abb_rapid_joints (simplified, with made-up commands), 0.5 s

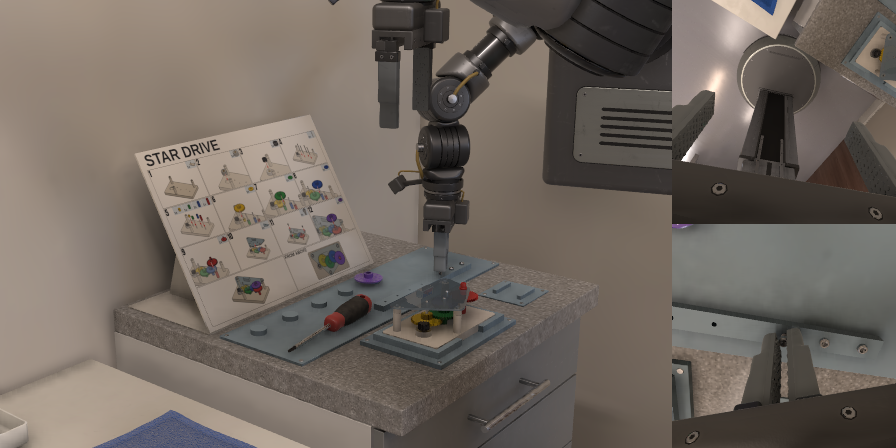R joints 79 60 -123 97 -48 -11 -62, 408 -470 32, 0 0 -100, 11 -99 0, 7. L joints 119 5 -86 133 -74 25 -137, 315 38 394, 0 0 -100, 0 -100 0, 110. Torso joints 924. Camera -27 1119 593, 35 -89 -29, -93 -37 0
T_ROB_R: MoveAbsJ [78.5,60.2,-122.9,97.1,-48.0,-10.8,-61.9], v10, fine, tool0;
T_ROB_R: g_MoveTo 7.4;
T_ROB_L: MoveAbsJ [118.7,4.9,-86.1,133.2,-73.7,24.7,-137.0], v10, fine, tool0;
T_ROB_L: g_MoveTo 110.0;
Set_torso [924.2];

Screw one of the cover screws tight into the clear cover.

T_ROB_R: MoveAbsJ [84.0,54.7,-122.2,110.4,-55.7,-15.5,-95.6], v200, fine, tool0;
T_ROB_R: g_MoveTo 0.0;
T_ROB_L: MoveAbsJ [118.6,4.9,-86.2,133.1,-73.7,24.6,-137.2], v10, fine, tool0;
